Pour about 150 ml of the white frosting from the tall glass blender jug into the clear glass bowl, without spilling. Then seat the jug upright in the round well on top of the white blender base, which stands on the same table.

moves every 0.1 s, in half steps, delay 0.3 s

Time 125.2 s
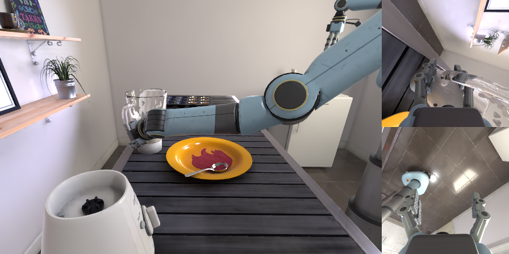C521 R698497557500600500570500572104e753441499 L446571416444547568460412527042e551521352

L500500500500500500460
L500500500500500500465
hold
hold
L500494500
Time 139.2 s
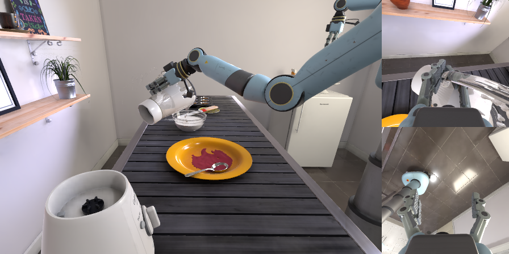C521 R698497557500600500570500572104e753441499 L459535452418551525521485597001e565524386

hold
hold
hold
hold
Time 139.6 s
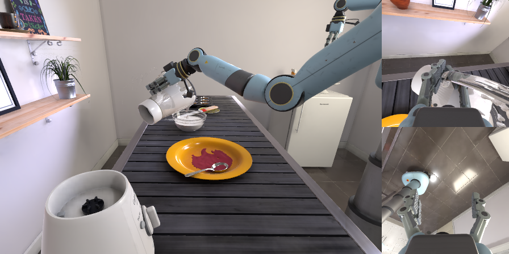C521 R698497557500600500570500572104e753441499 L459535452418551525521485597001e565524386

L504492498
L502500494507500492500
L499510490513500489500
L493522483519500483500
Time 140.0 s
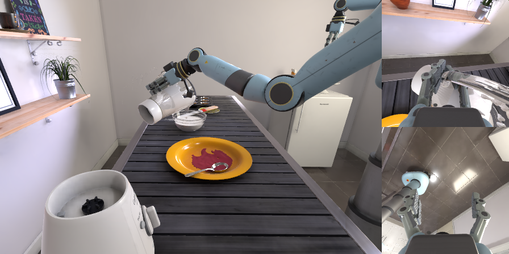C521 R698497557500600500570500572104e753441499 L459535452418551525521485597001e565524386

L489526481524500478500
L489516481526500474500
L493504485528500472500
L495494488530500472500
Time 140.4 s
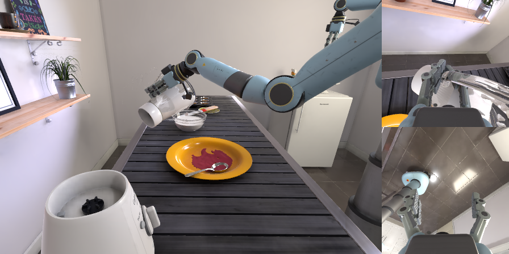C521 R698497557500600500570500572104e753441499 L457540450421554530519475595001e562524381

L497494490528500474500
L497496490528500474500
L499500490530500472500
L497500488528500474500
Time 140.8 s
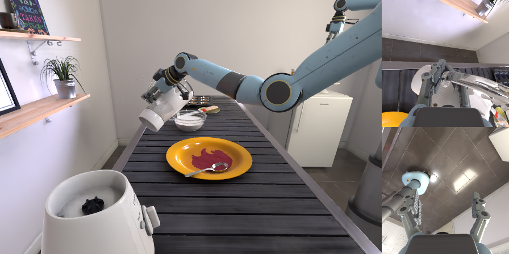C521 R698497557500600500570500572104e753441499 L455543448432560541514455588001e556522376

L497502490526500476500
L499500492522500479500
L501498492515498485500
L502492496511498491500
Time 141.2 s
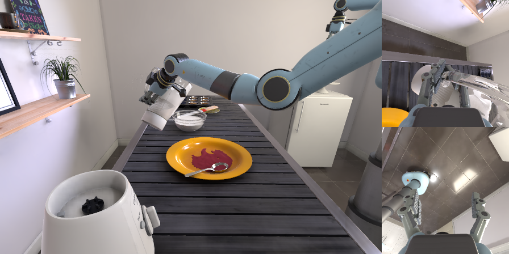C521 R697497557500600500570500572104e753441499 L453545446442562553505438578001e552519371

L504492498507500492500
hold
hold
hold
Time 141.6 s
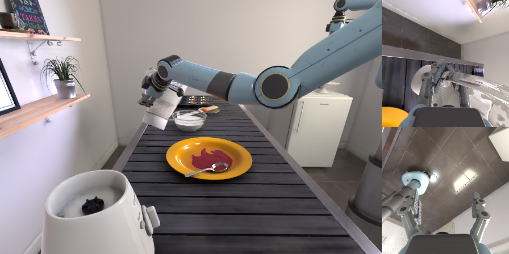C521 R697497557500600500570500572104e753441499 L452546445445561557501432573001e551519370

hold
hold
hold
hold
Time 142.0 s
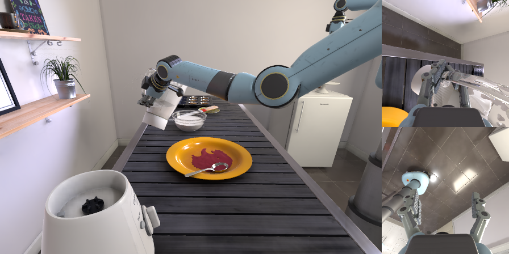C521 R697497557500600500570500572104e753441499 L452546445446562557500432573001e551518370

hold
hold
hold
hold
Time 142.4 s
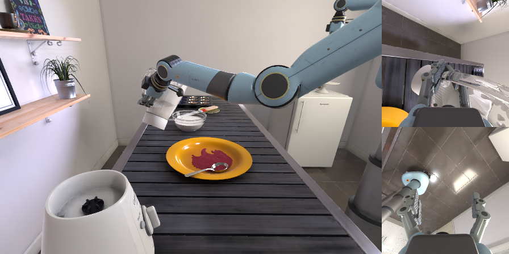C521 R697497557500600500570500572104e753441499 L452546445446562557500432573001e551518370

L513490487509504493500
L520492473511508491500
L529496456513514489500
L538496445517518487500
